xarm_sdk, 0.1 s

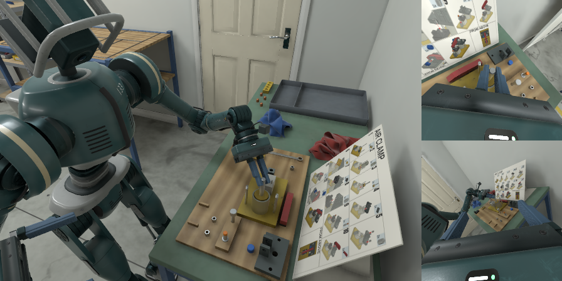R 293 -302 1149, 57 82 -7, 77 -57 -30, 110. L 523 113 1000, 54 -54 -64, -71 -71 0, 13. Base. Camera 600 -424 1542, -33 73 -60, 92 39 -3
right.set_servo_cartesian([293.2, -302.2, 1148.6, -103.1, -72.1, -22.6])
right.set_gripper_position(850)
left.set_servo_cartesian([523.0, 113.4, 1000.2, -179.7, -50.1, -45.4])
left.set_gripper_position(103)
base.move(0.0, 0.0, 0.0)

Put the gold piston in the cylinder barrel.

right.set_servo_cartesian([293.1, -302.1, 1148.6, -103.2, -72.1, -22.6])
left.set_servo_cartesian([523.0, 113.4, 984.2, -179.8, -50.1, -45.3])
left.set_gripper_position(2)
base.move(0.1, 0.0, 0.0)
